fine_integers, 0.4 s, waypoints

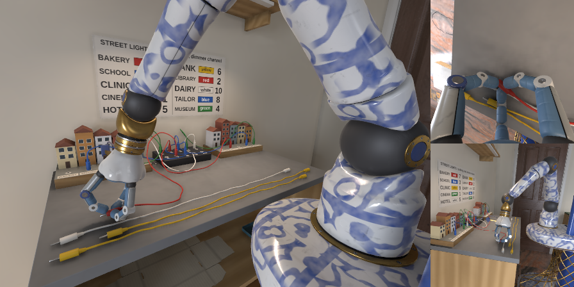R 396 364 13, 7 29 -96, -21 -93 -30, 10, tips 0 -15 131, 10 5 131, -12 6 131. Base. Camera -41 406 279, 79 -57 -25, -57 -82 4
39618,36412,1341,-28262,3102,-562,1030,0,-1524,13075,1000,489,13149,-1185,556,13122,0,0,0

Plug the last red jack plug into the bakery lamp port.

39599,36428,3887,-28271,3100,-552,0,0,-193,12105,-971,-592,11402,803,-536,11440,-10,3,0
